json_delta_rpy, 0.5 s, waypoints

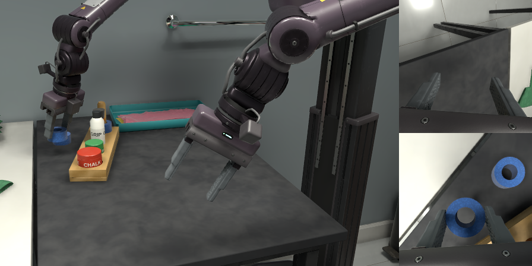R 578 -441 77, 14 -31 -94, -91 -40 0, 52. L 589 156 161, 39 -30 -87, 70 -52 49, 70. Base. Camera 999 654 487, -61 -71 -35, -77 64 2

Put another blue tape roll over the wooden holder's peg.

{"right": {"position": {"x": -70.3, "y": -12.4, "z": 80.6}, "rotation": {"roll": -0.1, "pitch": 0.3, "yaw": -13.6}, "grip": 0.42}, "left": {"position": {"x": -0.2, "y": 0.1, "z": 0.1}, "rotation": {"roll": -0.1, "pitch": 0.0, "yaw": 0.0}}, "base": {"forward": -0.1, "left": 0.0, "turn_left": 0.0}}
